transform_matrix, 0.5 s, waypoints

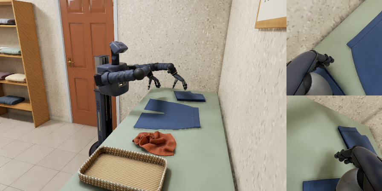R 308 263 134, 0 0 -100, 34 94 0, 96, tips 15 -12 123, 21 106 124, 4 106 125, -13 107 122, -28 104 102. L 561 320 154, 0 0 -100, -99 -11 0, 96, tips 15 12 123, 21 -106 124, 4 -106 125, -13 -107 122, -27 -101 104. Base. Camera 1138 -1409 691, -46 82 -33, 87 50 2
right matrix: -0.942 0.335 0.002 0.308 0.335 0.942 -0.002 0.263 -0.003 -0.001 -1.000 0.134; gripper: 0.096; thumb: 0.015 -0.012 0.123; index: 0.021 0.106 0.124; middle: 0.004 0.106 0.125; ring: -0.013 0.107 0.122; little: -0.028 0.104 0.102
left matrix: 0.107 -0.994 0.001 0.561 -0.994 -0.107 -0.003 0.320 0.003 -0.001 -1.000 0.154; gripper: 0.096; thumb: 0.015 0.012 0.123; index: 0.021 -0.106 0.124; middle: 0.004 -0.106 0.125; ring: -0.013 -0.107 0.122; little: -0.027 -0.101 0.104
base: 0.000 0.000 0.000

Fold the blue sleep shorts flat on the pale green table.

right matrix: -0.943 0.333 0.005 0.308 0.333 0.943 -0.003 0.263 -0.005 -0.001 -1.000 0.134
left matrix: 0.109 -0.994 -0.002 0.560 -0.994 -0.109 -0.009 0.322 0.008 0.003 -1.000 0.155; little: -0.028 -0.104 0.102
base: 0.000 0.000 -0.046
